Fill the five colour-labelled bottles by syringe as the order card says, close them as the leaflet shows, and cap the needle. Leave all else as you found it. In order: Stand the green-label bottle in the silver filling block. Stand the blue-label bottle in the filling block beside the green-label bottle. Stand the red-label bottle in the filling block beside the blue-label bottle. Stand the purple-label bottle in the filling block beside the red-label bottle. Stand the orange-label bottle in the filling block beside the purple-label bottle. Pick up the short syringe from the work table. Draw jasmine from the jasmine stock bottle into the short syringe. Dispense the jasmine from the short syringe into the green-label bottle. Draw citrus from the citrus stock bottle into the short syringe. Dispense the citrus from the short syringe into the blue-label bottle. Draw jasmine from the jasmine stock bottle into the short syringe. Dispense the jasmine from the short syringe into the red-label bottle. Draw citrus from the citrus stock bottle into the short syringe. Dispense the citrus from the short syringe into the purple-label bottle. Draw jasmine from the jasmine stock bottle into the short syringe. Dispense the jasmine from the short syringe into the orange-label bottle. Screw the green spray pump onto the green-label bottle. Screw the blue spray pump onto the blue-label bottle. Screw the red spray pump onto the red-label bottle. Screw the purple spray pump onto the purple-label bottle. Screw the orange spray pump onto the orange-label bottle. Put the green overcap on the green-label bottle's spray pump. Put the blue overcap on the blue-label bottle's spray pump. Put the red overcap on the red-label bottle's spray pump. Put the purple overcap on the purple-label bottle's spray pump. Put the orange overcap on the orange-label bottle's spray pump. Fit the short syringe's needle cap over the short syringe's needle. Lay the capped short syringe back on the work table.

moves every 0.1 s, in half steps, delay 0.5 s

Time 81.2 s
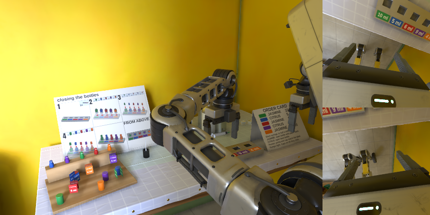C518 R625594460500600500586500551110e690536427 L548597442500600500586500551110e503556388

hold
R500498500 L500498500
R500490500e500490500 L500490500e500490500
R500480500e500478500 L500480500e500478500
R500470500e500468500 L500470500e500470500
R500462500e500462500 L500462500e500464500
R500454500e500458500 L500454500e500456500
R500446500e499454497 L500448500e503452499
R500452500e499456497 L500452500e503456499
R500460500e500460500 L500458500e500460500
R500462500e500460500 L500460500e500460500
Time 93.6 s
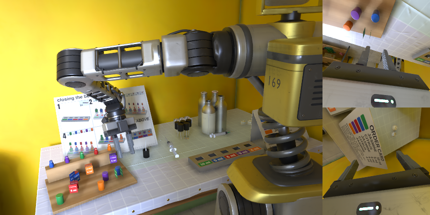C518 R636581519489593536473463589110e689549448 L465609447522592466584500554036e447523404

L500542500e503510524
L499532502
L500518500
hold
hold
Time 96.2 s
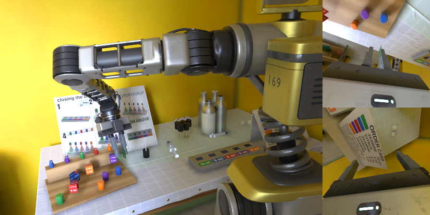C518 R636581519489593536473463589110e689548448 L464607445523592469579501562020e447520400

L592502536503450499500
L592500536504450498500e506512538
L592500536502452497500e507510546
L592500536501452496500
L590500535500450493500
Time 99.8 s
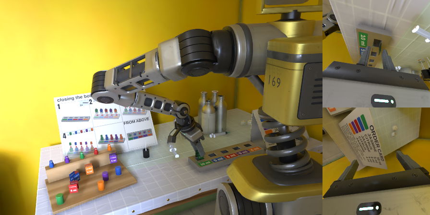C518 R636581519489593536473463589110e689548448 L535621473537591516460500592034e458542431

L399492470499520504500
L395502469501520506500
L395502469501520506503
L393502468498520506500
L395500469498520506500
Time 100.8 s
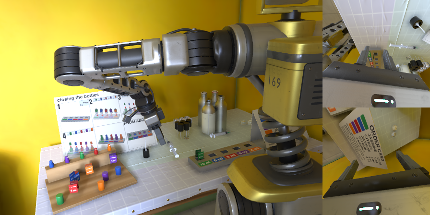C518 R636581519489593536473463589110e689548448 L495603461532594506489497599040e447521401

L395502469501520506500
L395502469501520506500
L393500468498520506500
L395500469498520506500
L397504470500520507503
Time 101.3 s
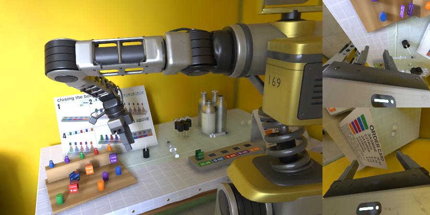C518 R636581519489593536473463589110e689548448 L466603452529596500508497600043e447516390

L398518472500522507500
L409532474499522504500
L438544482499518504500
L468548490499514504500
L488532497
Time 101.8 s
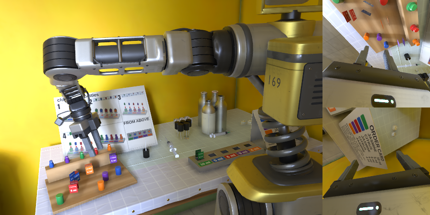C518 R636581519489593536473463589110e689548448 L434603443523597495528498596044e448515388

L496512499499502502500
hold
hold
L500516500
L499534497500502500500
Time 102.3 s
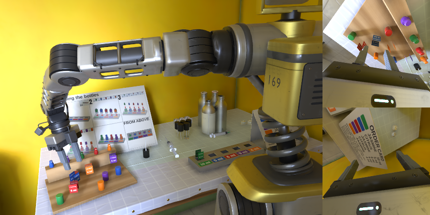C518 R636581519489593536473463589110e689548448 L420613439519598492542500591046e447519395

L499542497
L498540499500502500492
L500534500
L500526500
hold
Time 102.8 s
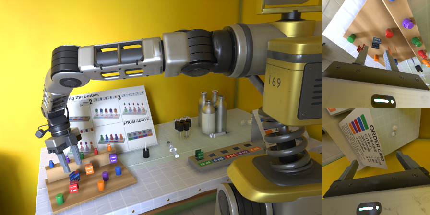C518 R636581519489593536473463589110e689548448 L419616438519598491542500591046e447521397

L501504498
hold
L498500499500500500485
hold
hold
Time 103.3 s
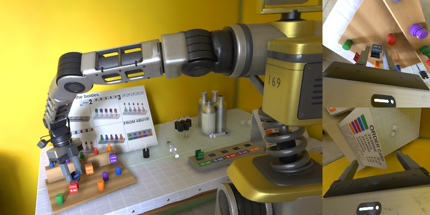C518 R636581519489593536473463589110e689548448 L419625438519598491543500590038e447525402

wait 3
L502472501
L502444501
L504424501
L512420503500502500500
L541436514500506500500
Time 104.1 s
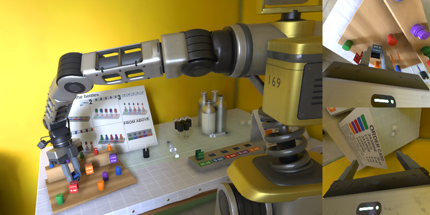C518 R636581519489593536473463589110e689548448 L419625438519598491543500590028e447526403

L573460524500512500500
L593478527500516500500
L601486530498516499500
L602490531498516499500
L604490532501516498500
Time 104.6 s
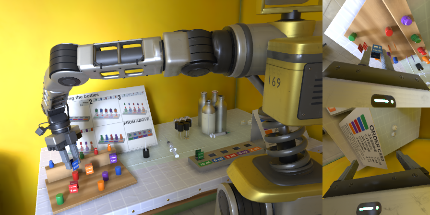C518 R636581519489593536473463589110e689548448 L420610438518598491544500590028e447518394

L604490532501516498500
L602490531500516500500
L602490531500516500500
L602490531501516498500
L603488534499516497500
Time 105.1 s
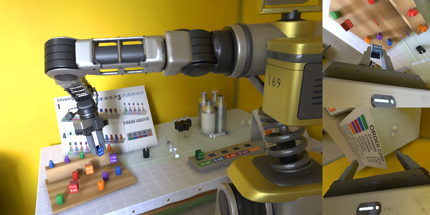C518 R636581519489593536473463589110e689548448 L444603446516598488555501583028e447515390

L603488534498516499500e502526564
L602490531500516500500e508524573
L602490531500516500500e512522578
L602494531501516498500
L602498531501516498500
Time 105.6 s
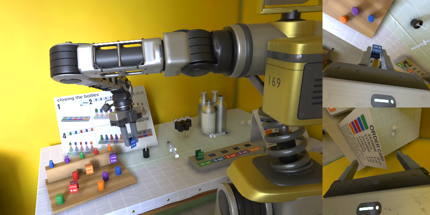C518 R636581519489593536473463589110e689548448 L473601454514598486568500574028e447519398

L602504531500516500500
L601512533500516500500
L599518532499516497500
L601524530499516497500
L601526530500516500500
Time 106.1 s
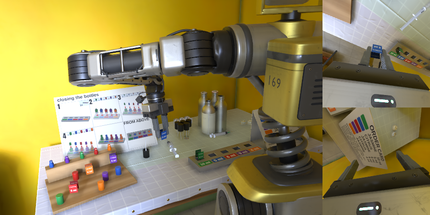C518 R636581519489593536473463589110e689548448 L501598463512598484578500563028e450526418

L598528531500516500500
L584536526501514498500
L564546520501510498500
L536550510
L514548505501502498500
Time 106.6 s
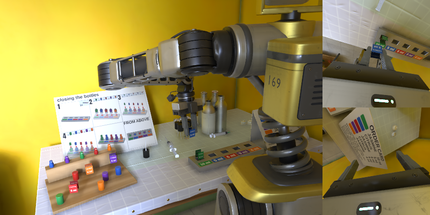C518 R636580519489593536473463589110e689548448 L529602472510598482587500550028e464536443

L502530501
L500510500500500500500
hold
hold
L497514501
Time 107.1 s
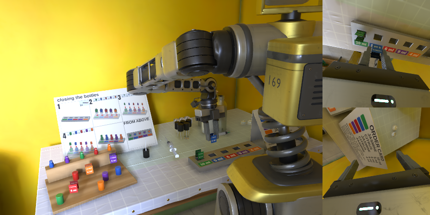C518 R636581519489593536473463589110e689548448 L548613478508598480592500540028e481544456

L497528501
L500530500
L501522498
L501512498
L500504500
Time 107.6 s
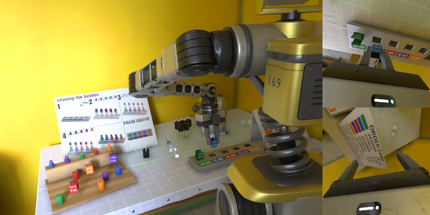C518 R636581519489593536473463589110e689548448 L549617478508598480592500540028e482546456

hold
hold
L500512500
L500522500500500500515
L500518500
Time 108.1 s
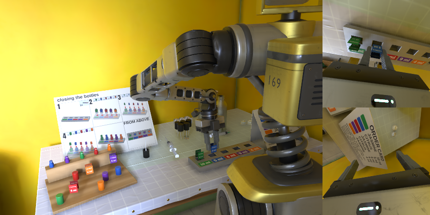C518 R636581519489593536473463589110e689548448 L549623478508598481592500540028e483549455

hold
hold
L500494500
L500472500
L497446501500498500500
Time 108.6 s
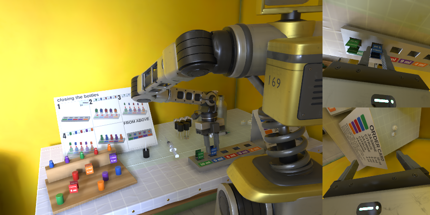C518 R636581519489593536473463589110e689548448 L549626478508598480592500540043e484550455

L493424500502494501500
L486416495501490503500
L461426486501480506500e456454487
L432446475500472507497e437460464
L412470469501470506500
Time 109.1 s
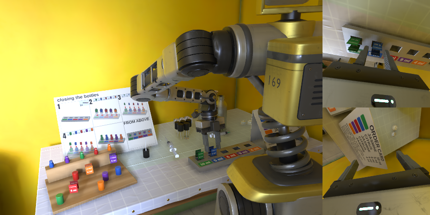C518 R636581519489593536473463589110e689548448 L549622478508598481592500540043e483549455

L403490465501470506500
L398498464501470506500
L398498464501472506500
L397498463501472506500
L397498463503472507500
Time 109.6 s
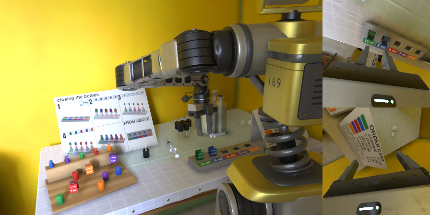C518 R636581519489593536473463589110e689548448 L535603473508598484582503558040e468538448

L398498464503472507500
L398498464501472506497
L397498463501470506500
L397498463503470507500
L398500464503472507500
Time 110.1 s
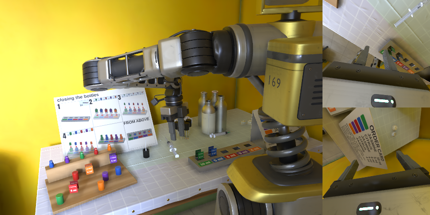C518 R636581519489593536473463589110e689548448 L510602464507599488565505576040e454532428

L398504464501472506500
L398508464502470504500
L397510463502470504500
L398512464504472505500
L398516464505472503500
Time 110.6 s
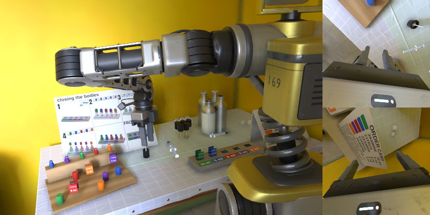C518 R636581519489593536473463589110e689548448 L481602454504600492541506591037e447522402

L398518464503470502500e506490470
L398518464502470504500e505498479
L400516466504472505500
L403516465505472503497
L420512472503476502497
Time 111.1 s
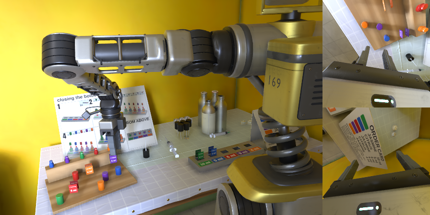C518 R636581519489593536473463589110e689548448 L454604445502600495515504599037e448513386

L443508480501484503500
L471504490501492503500
L491502496
hold
hold
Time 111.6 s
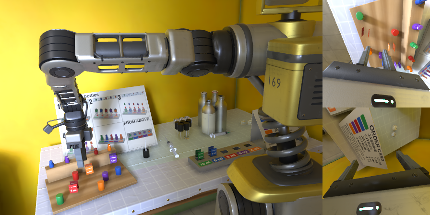C518 R636581519489593536473463589110e689548448 L426609435501600499487501599034e449512382

L502508482
L508518464
L508528457
L508536464
L503546478
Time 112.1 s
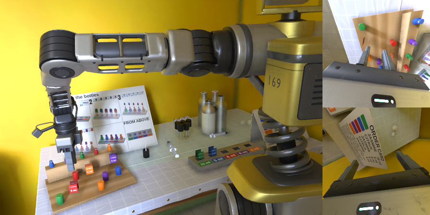C518 R636581519489593536473463589110e689548448 L421610433500600500482500598034e449512382

L501550491500500500493
L502544501
L500532500
L500518500
hold
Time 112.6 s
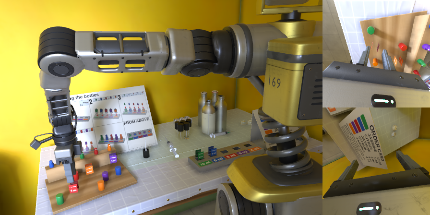C518 R636581519489593536473463589110e689548448 L422618424500600500482500598034e449512382

hold
L500498500500500500485
hold
hold
hold
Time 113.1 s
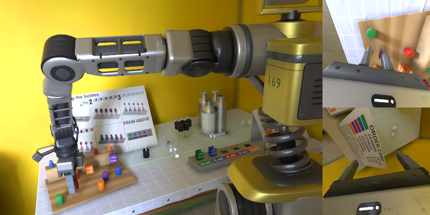C518 R636581519489593536473463589110e689548448 L422626424500600500482500598027e448515386

hold
L500500500500500500504
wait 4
L500474500
L502446501
L502426501e513474453
L511422502e517478446
L540438508e515476460
L572458518500498500500e511478476
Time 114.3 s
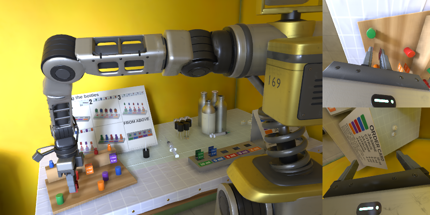C518 R636581519489593536473463589110e689548448 L422626424500600500482500598019e448515386

L592476524498496499500e506486487
L600488524499494497500e502494497
L603492527501494498500e499500502
L604492525
L603490527500496500500
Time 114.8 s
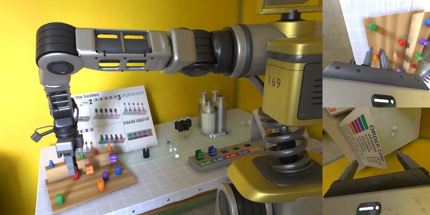C518 R636581519489593536473463589110e689548448 L426608425499600500482500598019e452508375

L604492525
L603492527501494498500
L603492527501494498500
L603490527500496500500
L601490526498496499500
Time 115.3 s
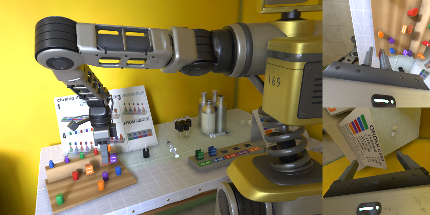C518 R636580519489593536473463589110e689548448 L453604432499600500478500597019e452506374

L602492524498494499500
L603492527500494500500
L603490527501496498500
L603490527501496498500
L602494528500496500500e531556625
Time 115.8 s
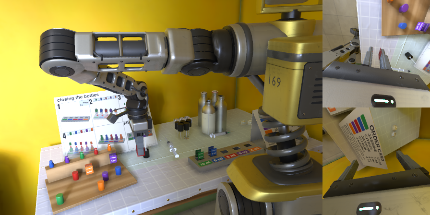C518 R636581519489593536473463589110e689548448 L481601439499600500474500597019e448512385

L598496533500494500500
L595500541
L593506549501496498500
L586512561501496498500
L582516568500494500500
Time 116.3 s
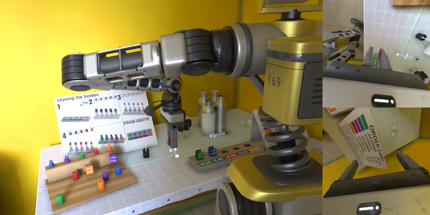C518 R636581519489593536473463589110e689548448 L509599446500600500470500595019e448528411

L578520570
L575522571501496498500
L573522574501496498500
L571522573501496498500
L562532562
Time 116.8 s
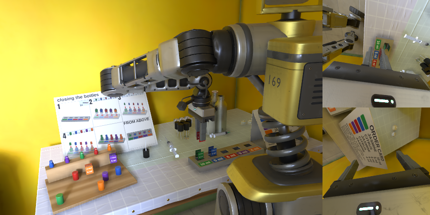C518 R636580519489593536473463589110e689548448 L535600459500600500466500594019e465541442

L548544547503498499500
L525552527
L509548511
L499530502
L498510499
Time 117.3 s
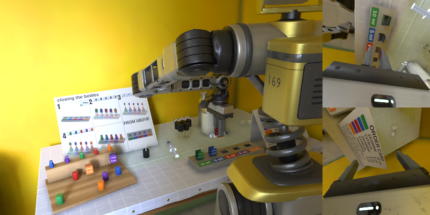C518 R636581519489593536473463589110e689548448 L558607480500600499461501592019e490548460

hold
hold
L500516500
L498530499
L498530499
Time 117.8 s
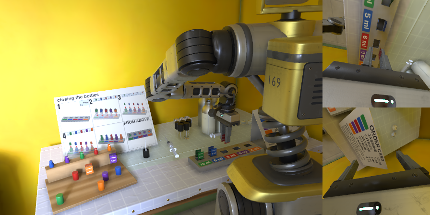C518 R636581519489593536473463589110e689548448 L563617485500600500461500592019e496552460

L500522500
L500512500
L500504500
hold
hold
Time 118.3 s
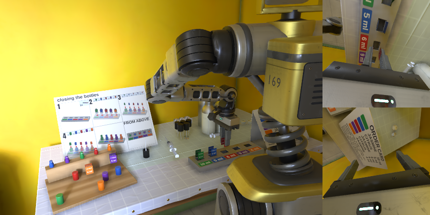C518 R636581519489593536473463589110e689548448 L562621485500600500460500592019e496553460

L500512500
L500524500500500500514
L500518500
hold
hold
L500496500
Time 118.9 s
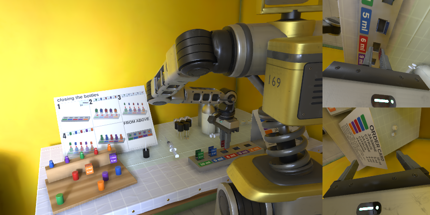C518 R636581519489593536473463589110e689548448 L562624485500600500461500592019e497554459

L500474500
L500446500500498500500
L496424499500492500500
L487416498497486501503
L460428495498476499500
L431446491500466500500
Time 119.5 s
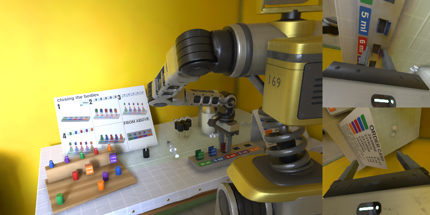C518 R636581519489593536473463589110e689548448 L562627485500600500461500592033e497555459

L409472488500462500500
L398492486499464502500
L395502484499466502500
L394500485500466500504e423478435
L394500485500464500500e428472431
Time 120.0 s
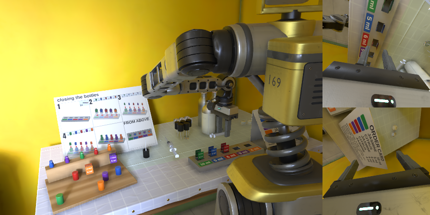C518 R636581519489593536473463589110e689548448 L558608484500600500451500587036e490548460

L394500485500464500503e435470429
L394502485500464500500
L394502485500466500500
L394500485499466502500
L394500485497464501500
